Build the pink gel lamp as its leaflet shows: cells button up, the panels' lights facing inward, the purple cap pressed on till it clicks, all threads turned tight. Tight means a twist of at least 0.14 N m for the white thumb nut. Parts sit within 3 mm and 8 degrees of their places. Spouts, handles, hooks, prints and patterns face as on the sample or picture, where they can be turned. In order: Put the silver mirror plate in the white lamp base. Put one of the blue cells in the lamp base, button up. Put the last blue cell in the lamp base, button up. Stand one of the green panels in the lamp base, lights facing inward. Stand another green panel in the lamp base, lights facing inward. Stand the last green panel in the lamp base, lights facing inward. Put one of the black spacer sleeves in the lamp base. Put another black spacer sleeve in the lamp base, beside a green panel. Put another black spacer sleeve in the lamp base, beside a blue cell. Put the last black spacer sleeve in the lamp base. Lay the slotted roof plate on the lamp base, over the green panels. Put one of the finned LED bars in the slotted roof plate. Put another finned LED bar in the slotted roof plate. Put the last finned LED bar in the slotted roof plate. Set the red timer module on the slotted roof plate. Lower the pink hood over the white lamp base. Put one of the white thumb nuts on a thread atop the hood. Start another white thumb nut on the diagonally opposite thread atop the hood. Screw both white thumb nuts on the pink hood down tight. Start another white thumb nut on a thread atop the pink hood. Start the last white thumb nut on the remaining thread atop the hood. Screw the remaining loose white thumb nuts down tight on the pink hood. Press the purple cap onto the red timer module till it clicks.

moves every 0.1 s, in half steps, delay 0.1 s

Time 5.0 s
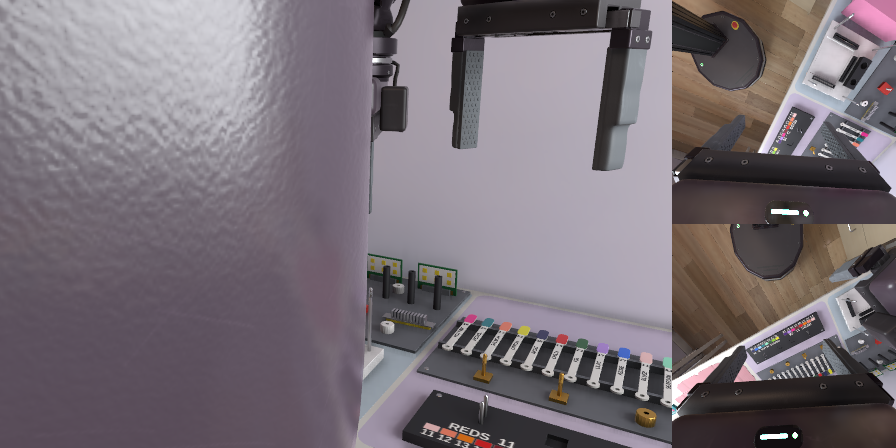C515 R535515353500600500443500582110e526419275 L505535375500600500517500598110e436445396

hold
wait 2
L498496494
hold
hold
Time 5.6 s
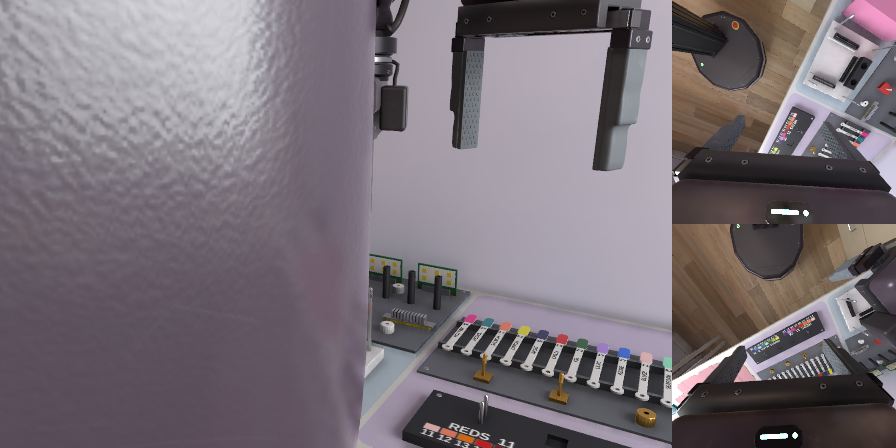C515 R535515353500600500443500582110e526419275 L505535374500600500517500598110e436445396

hold
B501502501
B506507506
B512516512
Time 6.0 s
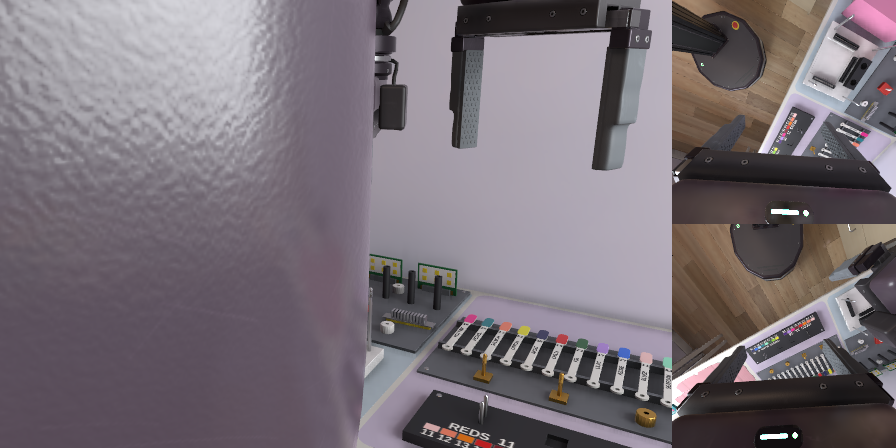C515 R535515354500600500442500582110e526419275 L504535375500600500517500599110e436445396

B519525519
B524533525
B529540531
B533546535
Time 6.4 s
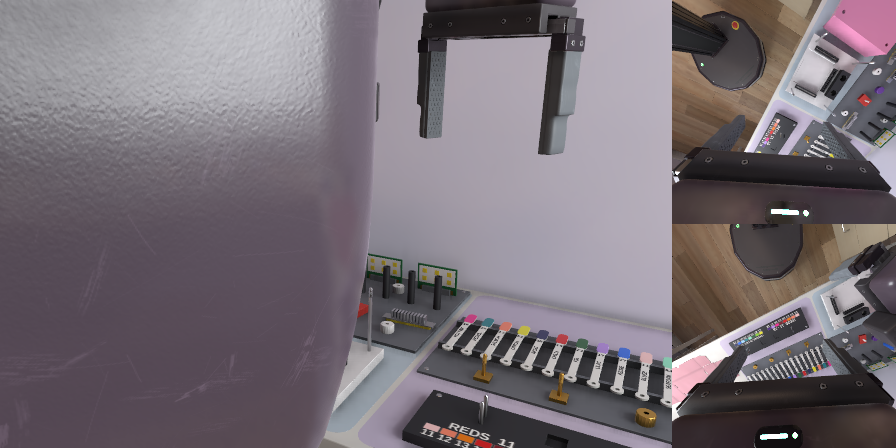C515 R531516373500600500437500578110e526419291 L499535392500600500511500599110e430445407

L496498498500500500500 B536549538
B538552540
B538554541
B538553541
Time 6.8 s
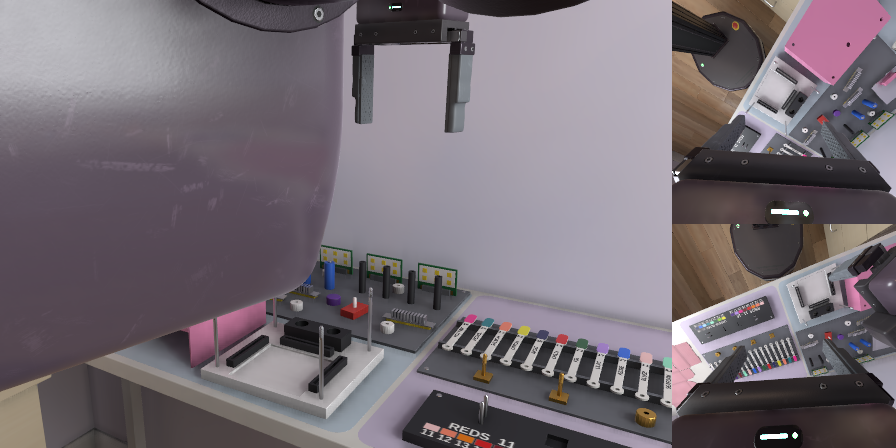C515 R516516414500600500427500569110e522419335 L481535428500600500497500600110e410445435

B536551540
B534547537
B531543533
B527536528
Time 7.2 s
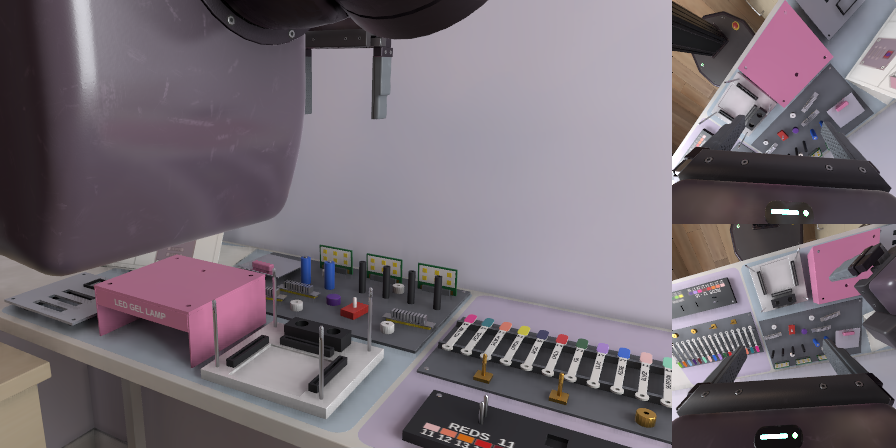C515 R499516446500600499420500560110e514419367 L463535456500600500486500599110e392445455

B521529522
B515521516
B509512510
hold
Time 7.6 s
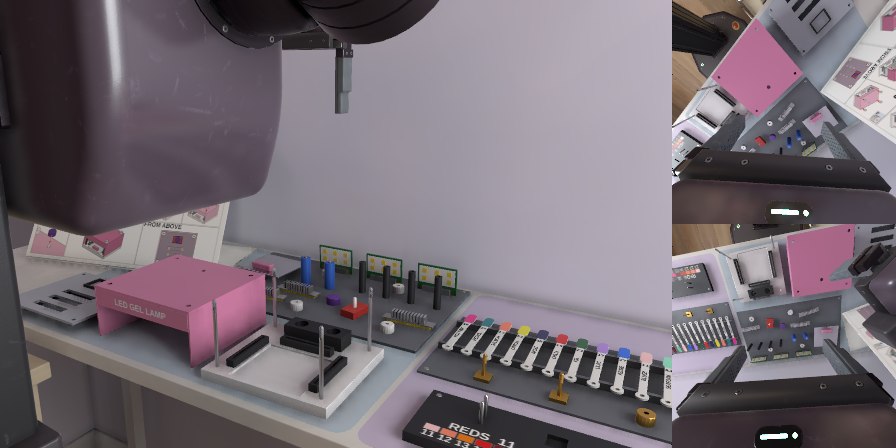C515 R490516460500600499417501556110e510419380 L454535468500600500481500598110e384445462

hold
hold
hold
hold
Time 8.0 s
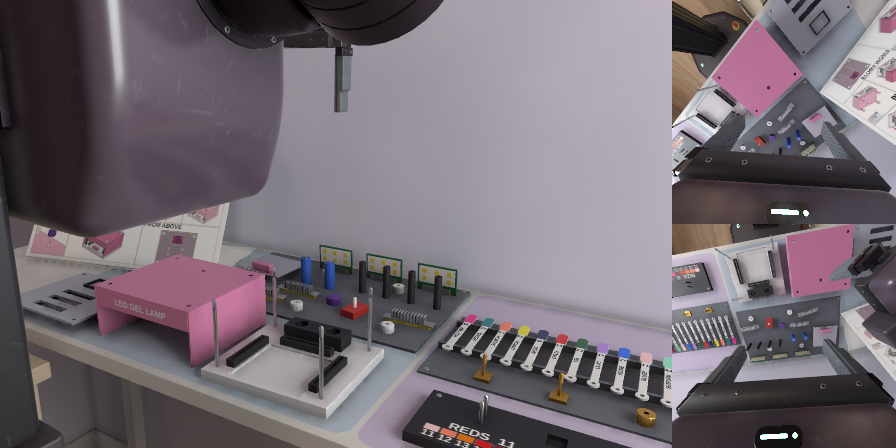C515 R491515458500600500417500556110e510419382 L454534467500600500481500598110e383445463

hold
hold
hold
hold
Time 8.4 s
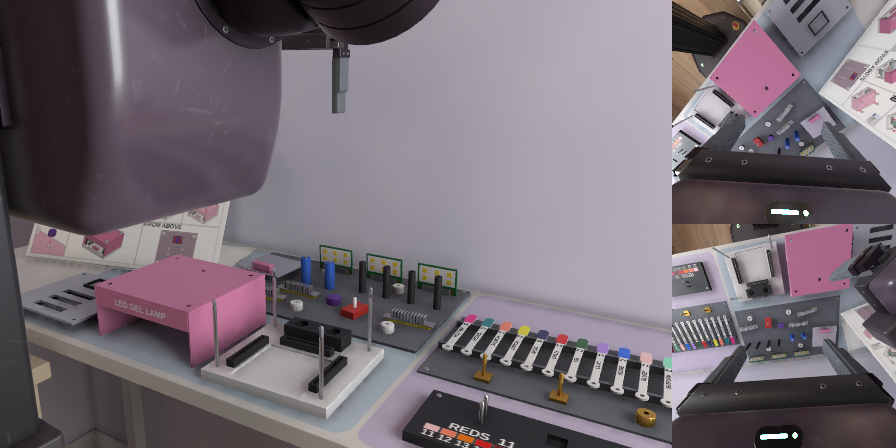C515 R490516460500600500417500556110e510419383 L454535468500600500480500598110e382445463

hold
R512498495500524500460 L513498525500518500460
R526498495500552500460 L525500555500536500460
R540498494500578500460 L538514578500552502460
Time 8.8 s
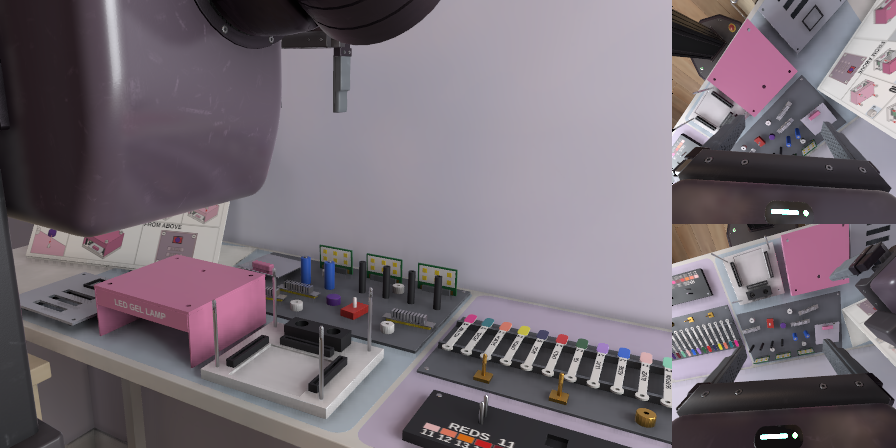C515 R491515459500600500425500566110e510419382 L455535472500600500490500599110e384445464

R550500491500594500500 L547534588502560502500
R552500489500600500460 L542566578504554500500e562536535
R549498487500602500460 L531592560504544500460e548566542
R547498488500604500460 L518610543502536500460e538582540
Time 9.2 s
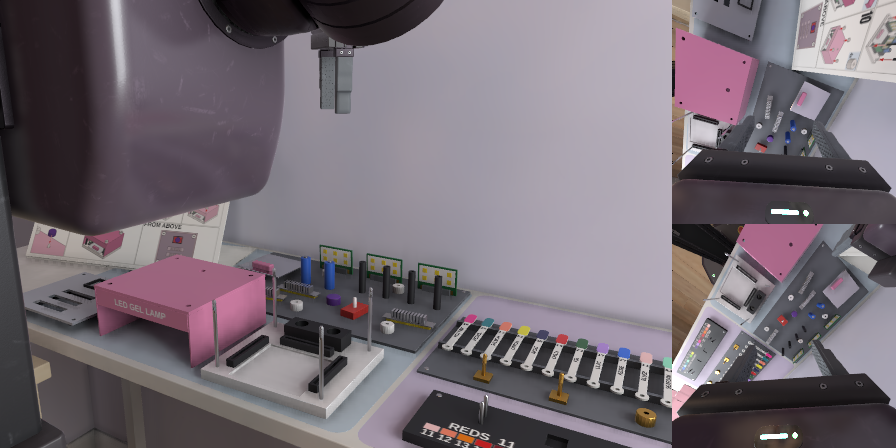C515 R504515458500600500495500600070e522422382 L465549491499600500533500594070e399451471

R548498489500602500460 L514616533502530498460e534588534
R550498489500602500460 L514616529502524498460e537582526
R552500489500604500472 L513612523502522500468e535576518
R551504487500604500500 L511590517502518500500e533564512
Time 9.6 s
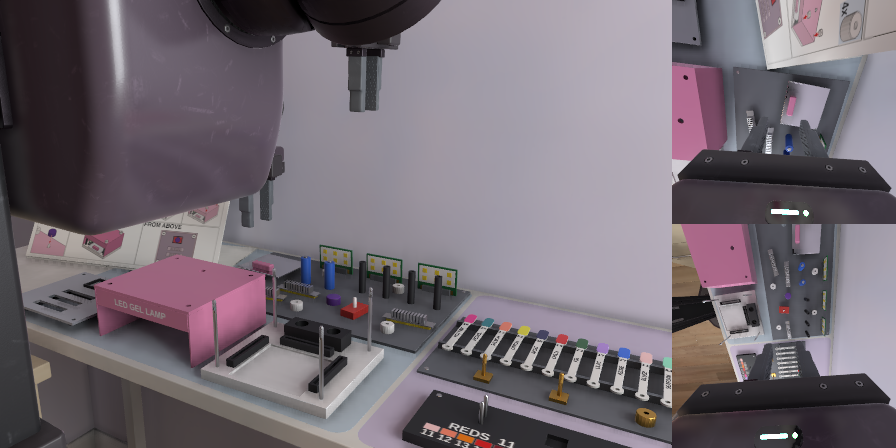C515 R514515456499600500568501574018e533426381 L468574499499600501552500586030e406469477

R552508489500602498500 L509562512502512500500e524544507
R550512489500602498500 L504530504e516516501
R547516488500602500500 L500508498e508504500
R550518489500602500500
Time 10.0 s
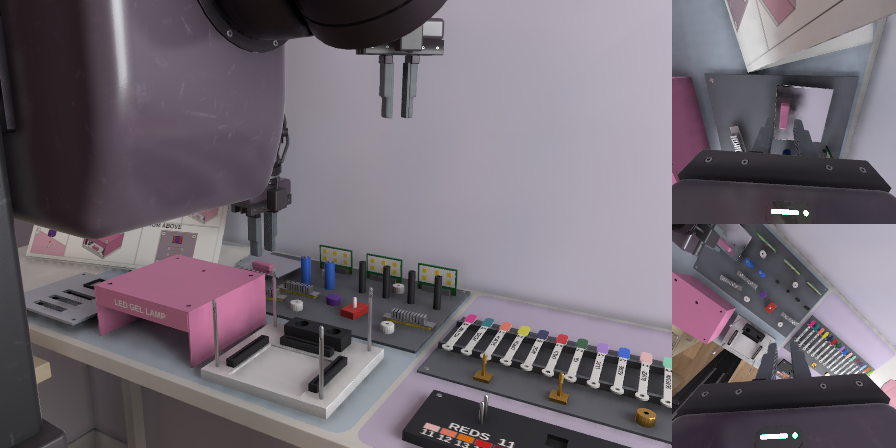C515 R525518455500600500600500504018e542432380 L469583500499600501556500583027e409474478

R552524491500602500500
R552532489500604500500
R550536489500604500500e538536502
R550542489500602500500e534536504
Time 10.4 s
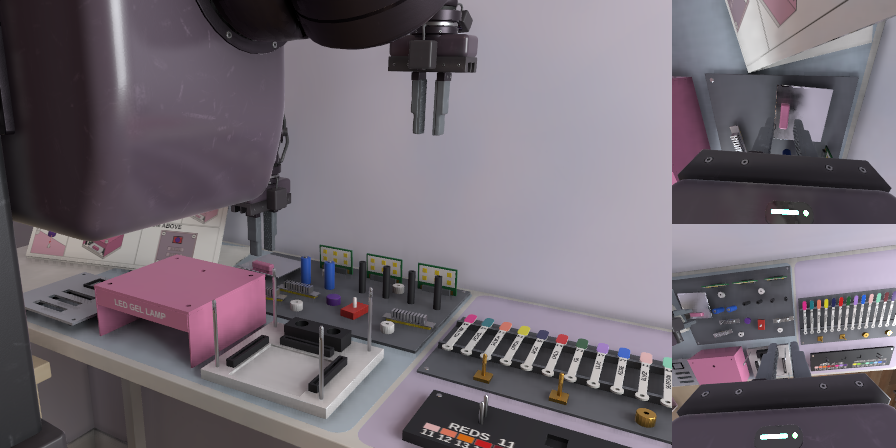C515 R537525453499600500574501432018e551439380 L469583500499600501556499583027e409474478

R550548489500602500500e532542504
R550554489500604500500
R550558489500602500500
R550564489500602500500
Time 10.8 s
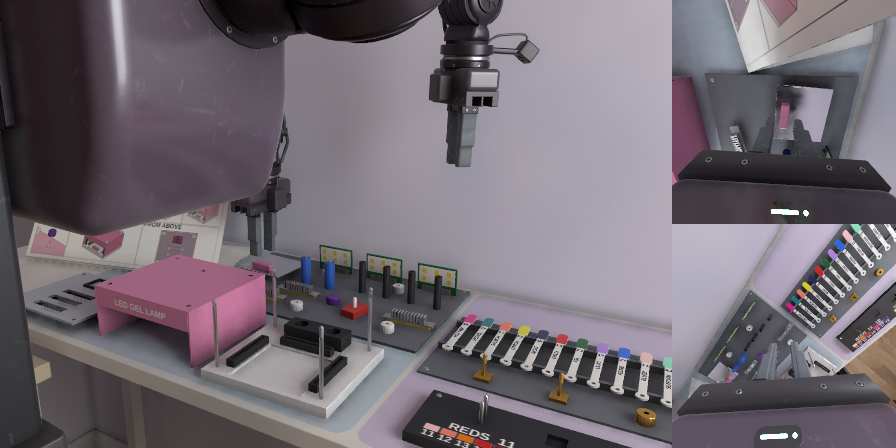C515 R546535452499600500514500401018e557446380 L469583500499600501556499583027e409473478

R546566490500598498500
R536554492500578498500
R526538495500554500500
R512518495500528500500e500512506
